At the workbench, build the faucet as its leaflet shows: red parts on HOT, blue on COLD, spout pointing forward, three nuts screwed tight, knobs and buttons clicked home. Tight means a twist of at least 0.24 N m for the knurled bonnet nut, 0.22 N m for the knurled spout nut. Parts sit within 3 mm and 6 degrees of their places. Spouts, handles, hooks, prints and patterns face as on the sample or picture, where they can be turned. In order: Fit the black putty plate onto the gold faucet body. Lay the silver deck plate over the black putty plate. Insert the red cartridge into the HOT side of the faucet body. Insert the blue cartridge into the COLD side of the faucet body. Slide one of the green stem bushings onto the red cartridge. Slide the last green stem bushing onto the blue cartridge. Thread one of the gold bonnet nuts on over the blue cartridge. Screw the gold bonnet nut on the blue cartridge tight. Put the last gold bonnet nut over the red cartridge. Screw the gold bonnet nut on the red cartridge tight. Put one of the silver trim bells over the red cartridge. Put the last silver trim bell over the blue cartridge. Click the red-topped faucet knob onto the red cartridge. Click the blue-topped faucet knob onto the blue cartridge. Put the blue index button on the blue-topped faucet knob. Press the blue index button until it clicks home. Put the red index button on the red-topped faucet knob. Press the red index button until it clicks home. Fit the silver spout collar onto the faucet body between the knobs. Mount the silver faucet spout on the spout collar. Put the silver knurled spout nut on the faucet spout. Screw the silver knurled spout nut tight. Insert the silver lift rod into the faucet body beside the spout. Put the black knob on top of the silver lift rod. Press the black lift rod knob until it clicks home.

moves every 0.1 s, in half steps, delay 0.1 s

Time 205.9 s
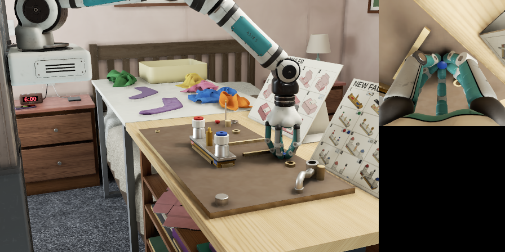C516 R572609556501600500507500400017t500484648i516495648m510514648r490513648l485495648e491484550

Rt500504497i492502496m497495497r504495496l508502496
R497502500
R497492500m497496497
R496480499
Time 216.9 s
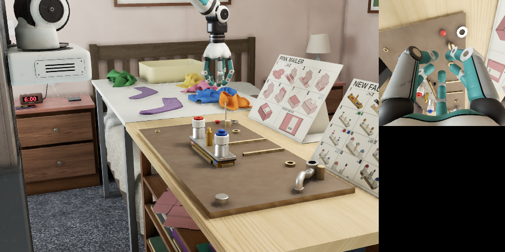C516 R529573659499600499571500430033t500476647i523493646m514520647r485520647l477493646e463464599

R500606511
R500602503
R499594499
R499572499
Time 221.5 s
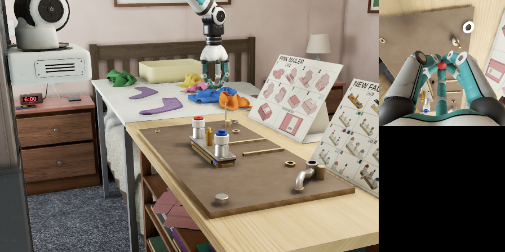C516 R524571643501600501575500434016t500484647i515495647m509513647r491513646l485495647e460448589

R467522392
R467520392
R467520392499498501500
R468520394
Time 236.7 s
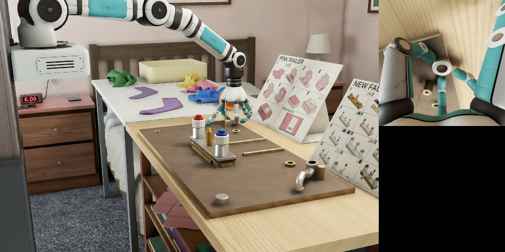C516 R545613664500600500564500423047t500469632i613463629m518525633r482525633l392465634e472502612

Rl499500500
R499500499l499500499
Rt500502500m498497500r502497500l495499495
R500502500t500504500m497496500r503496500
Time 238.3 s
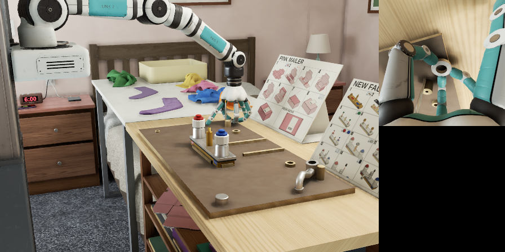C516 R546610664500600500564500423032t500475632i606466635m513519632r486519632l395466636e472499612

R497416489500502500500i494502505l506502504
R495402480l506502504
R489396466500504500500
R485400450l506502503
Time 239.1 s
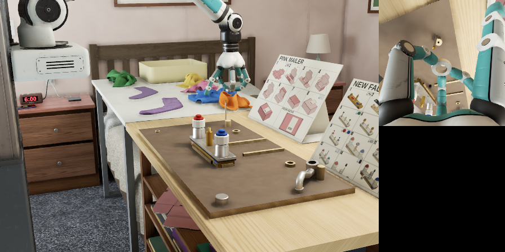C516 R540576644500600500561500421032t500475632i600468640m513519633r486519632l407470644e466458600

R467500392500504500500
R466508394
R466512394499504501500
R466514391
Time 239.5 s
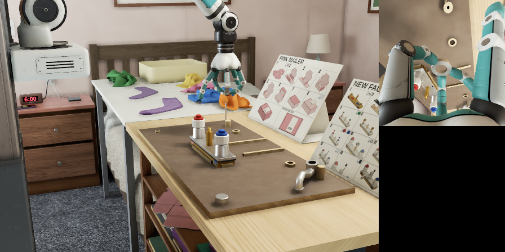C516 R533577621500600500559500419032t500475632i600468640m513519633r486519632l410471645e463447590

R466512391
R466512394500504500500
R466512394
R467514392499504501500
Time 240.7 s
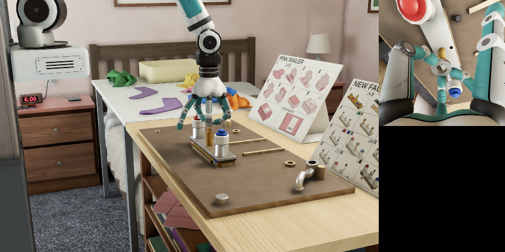C516 R517589568500600500555500416032t500475632i600468640m513519633r486519632l410471645e464440565

R499502499
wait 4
R499502501
hold
hold
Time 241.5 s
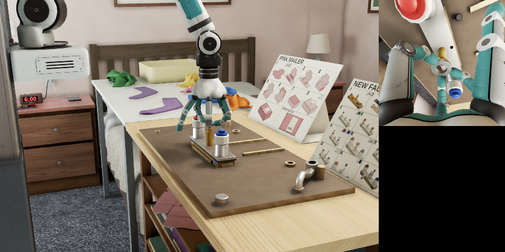C516 R517589568500600500555500416032t500475632i600468640m513519633r486519632l410471645e464441565

hold
R500504497
R499506496
R499514496t500504498r504496497l501500501
R499520499
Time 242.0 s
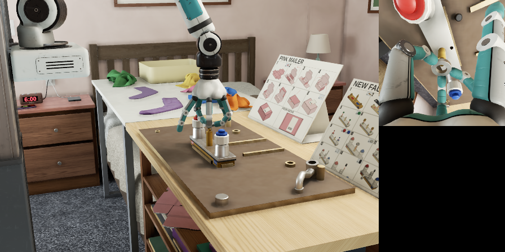C516 R517590568500600500555500416032t500475632i600468640m513519633r486519632l410471645e465441565

R500522500
R500520500
R499518499
R499514499
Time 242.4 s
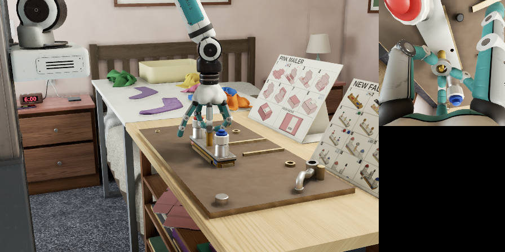C516 R517594568500600500555500416032t500475632i600468640m513519633r486519632l411471645e467444565

hold
hold
hold
R497510500
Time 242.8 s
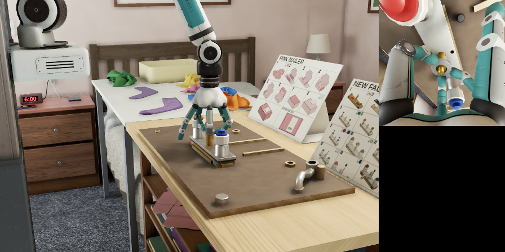C516 R517596568500600500555500416032t500475632i600468640m513519633r486519632l411471645e468445565

R497522500
R499536499
R499544499
R499540499
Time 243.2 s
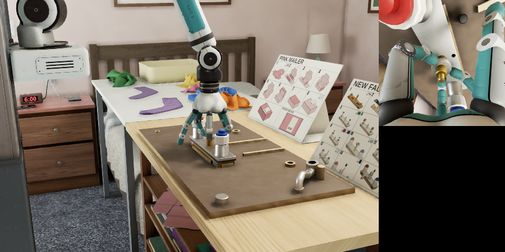C516 R517602568499600500555500416032t500475632i600468640m513519633r486519632l411471645e471450565

R499526499
R499512499
hold
hold
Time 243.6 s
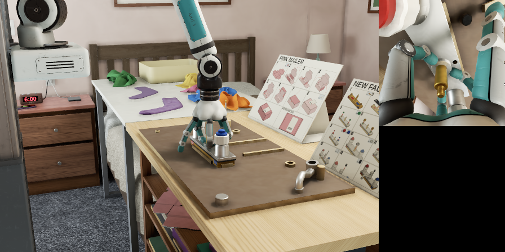C516 R517606568500600500555500416032t500475632i600468640m513519632r486519632l411471645e473452565

Rt500504498m498497498r502497498
R499500499t500501499m499499499r501499499
R499498499t500499500m500501500r500501500
R497496500r500501500
R497488500t500499500m501501500r500501500
R499478499r499501500
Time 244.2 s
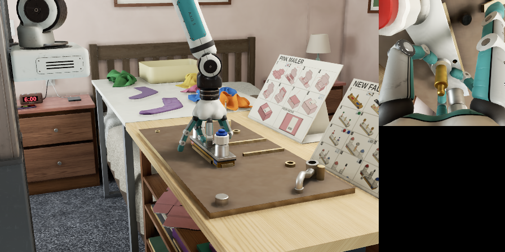C516 R517604568500600500555500416035t500473633i600468640m514520633r486520633l411471645e472451565

R499456499t500497500m502502500r498502500
R500436497t500496500i505498496m504505500r497504500l490497495
R507418493t500497500i506498495r497504500l485496491
R514412489i506498495l482495489
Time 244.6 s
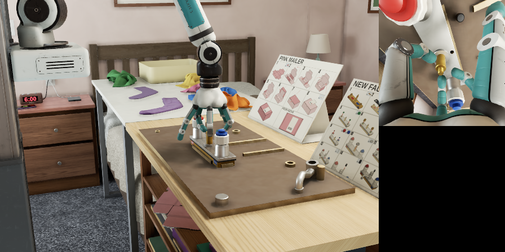C516 R518591567500600500555500416043t500470633i603467638m517523633r483523632l404469642e465442565

R534418480i508497493l485495489
R553436471i508497493l490497492
R563464464l494498495
R560488464
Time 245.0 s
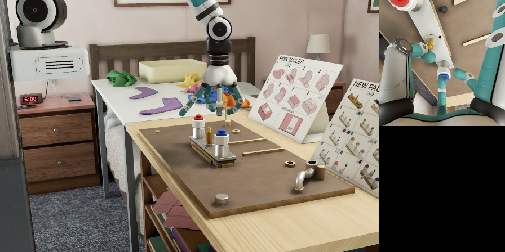C516 R528577562500600500555500416045t500469632i611464631m518525633r482525633l390464632e462438562

R544504474l497499497
R524508485i501500499
R507506493
R500502497
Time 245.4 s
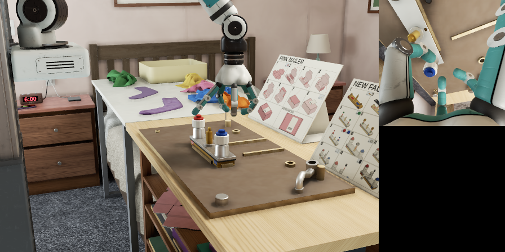C516 R535578558499600500555500416045t500469632i613463629m518525633r482525633l387463629e465442560

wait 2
Rt500498502i499500501m501502502r498502502l502500501
Rt500485511i493502507m509512511r491512511l508502507
Rt500465516i483506512m521529516r478529516l517506512
Rt500451512i476508515m530541512r470541512l523508515
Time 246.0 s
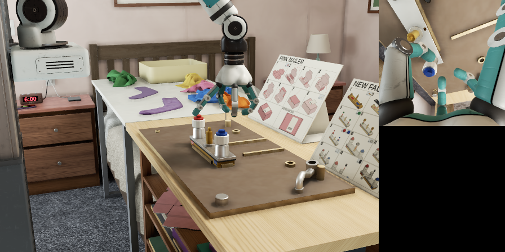C516 R535578558500600500555500416061t500461640i610464632m523531640r477531639l391464632e465442560

Rt500460504i479507512m526536503r474537503l521507512
Rt500473498
Rl506502503
hold
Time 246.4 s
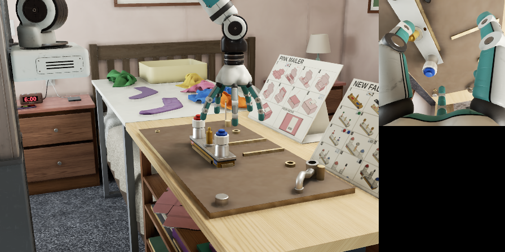C516 R535578558500600500555500416158t500413647i587472646m551570647r449571647l413472646e465442560

Rm501502500r499501500
B500497500
B499486500
B499471500
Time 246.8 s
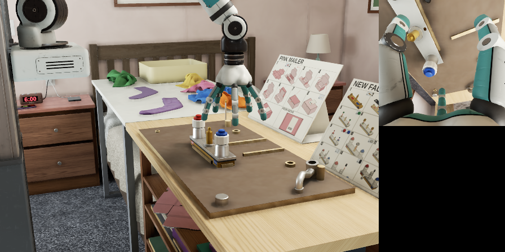C516 R535578558500600500555500416158t500410647i586472647m553573647r447573647l414472647e466442558

B499460500
B499458499
B498466499
B499483500
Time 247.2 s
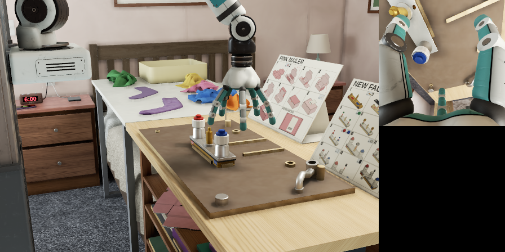C516 R540578541499600500554501416158t500410647i586472647m553573647r447573647l414472647e471442542

hold
R496500510499500499500
hold
hold
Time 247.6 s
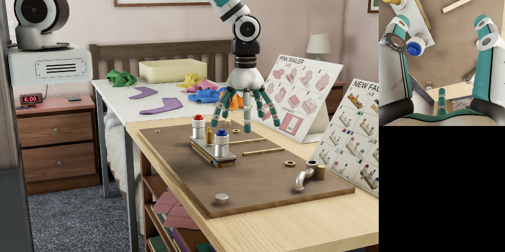C516 R541578541500600500555500416158t500410647i586472647m553573647r447573647l414472647e471442542

hold
hold
hold
hold
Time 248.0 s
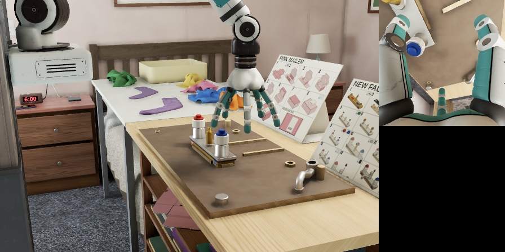C516 R541578540500600500554500416158t500410647i586472647m553573647r447573647l414472647e471442542

R509500494501498499500t500503500i497501500m498497500r501497500l503501500
R521502485501496499500t500507500i494502500m496495500r503495500l506502500
R544512471503494497500t500509500i491503500m495492500r505492500l509503500
R565526458504492496500t500510500i490503500m494492500r506492500l509503500
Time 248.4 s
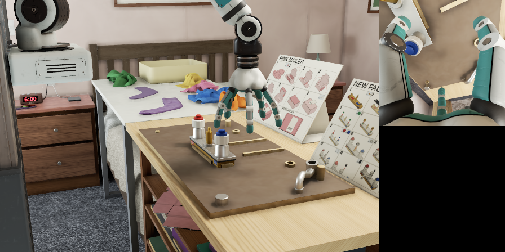C516 R544578538500600501556500417154t500415647i581474647m550569647r450569647l419474647e474445540

R581536451506488494500t500509500i490503500m494492500r506491500l510503500
R585540447507486493500t500507500i490503500m494492500r506491500l510503500
R588542447507488493500t500505500i490503500m494492500r507491500l510503500
R585544447506488492500t500505500i489503500m494492500r507491500l510503500
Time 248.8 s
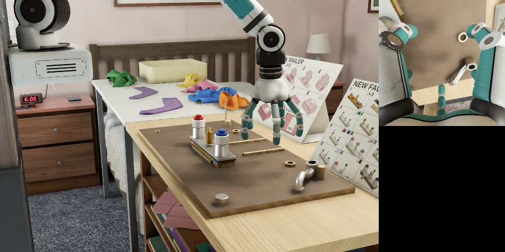C516 R562586528504600506563502422130t500426647i569478647m543559647r457558647l431478647e484461533

R578544451506488492500t500506500i489504500m494492500r507491500l510503500
R568542458506488492500t500507500i489504500m494492500r507491500l511503500
R548534472t500508500i489504500m494491500r507491500l511504500
R527524485501496496500t500509500i489503500m494491500r507491500l511504500
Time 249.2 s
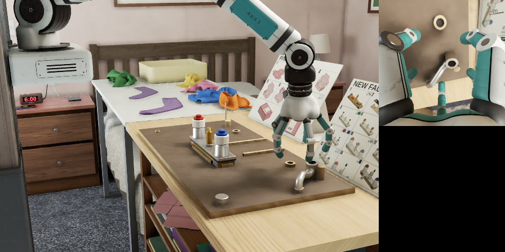C516 R579595518507599511569503428108t500433647i556482647m536550647r465548647l443481647e490480527

R511510494t500509500i489503500m494491500r507491500l511504500
Rt500509500i489504500m493491500r507490500l511504500
R497500500t500508500i489504500m493490500r507490500l511504500
R497500500t500509500i488504500m493490500r507490500l511504500
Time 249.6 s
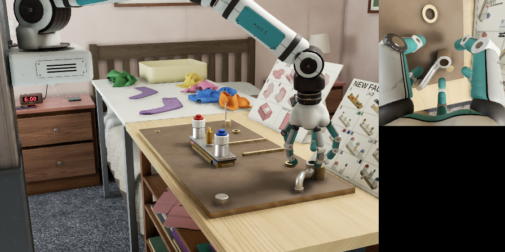C516 R581597517508599511570502429084t500444647i544486647m528539647r473537647l456486647e490482527

Rt500510500i495502500r503495500l506502500
Rt500511500i495502500m496495500r503496500l506502500
Rt500512500m497496500
Rt500503499i494502498m496495498r504495498l506501498
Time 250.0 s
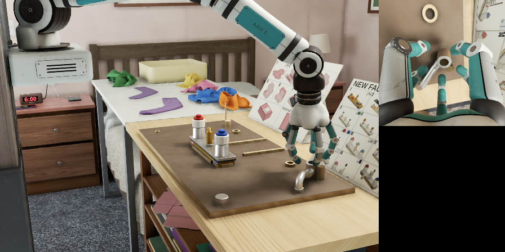C516 R581597517509599511570502429063t500457647i535489647m522531647r478530647l464489647e490482527

Rt500512495i481506492m488483492r512484492l519506492
Rt500503500i500499500m500500499r500500499l500499500
Rt500504499i497501499m498497499r502497499l503501499
Rt500511497i489503495m493491495r506491495l511504495
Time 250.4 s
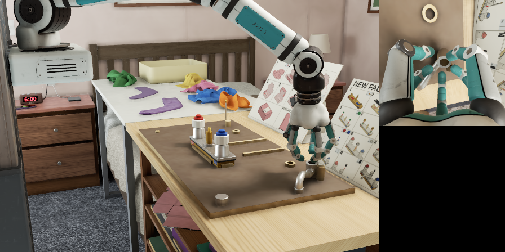C516 R581597517509599511570502429043t500466645i526491644m516522644r484522644l474491644e490482527

Rt500500501i506498502m504505502r496505502l494498502
Rm505507503
hold
hold
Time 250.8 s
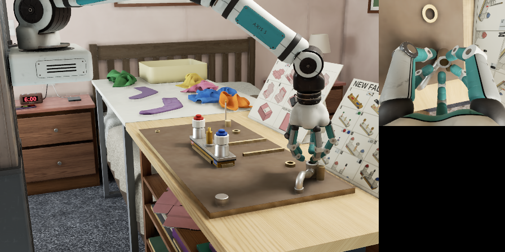C516 R581597517509599511570502429048t500467646i530490646m519525646r481525645l470490646e490482527

R497504503
R499514504
R500522506
R501524504
